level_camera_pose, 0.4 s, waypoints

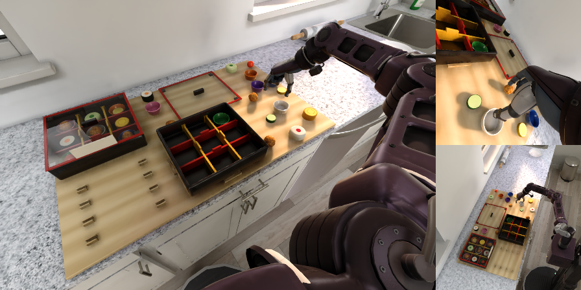R 194 397 545, -1 100 0, -89 0 45, 40, tips 13 3 104, 12 75 105, 6 36 62, -8 34 55, -18 32 50. Base. Camera 1420, 0 79 62, 100 0 0
R548599386499600500411500545040t500500500i500500500m500500500r500500500l500500500 B500500500

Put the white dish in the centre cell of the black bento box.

R559605390500600500414500551040m500500499
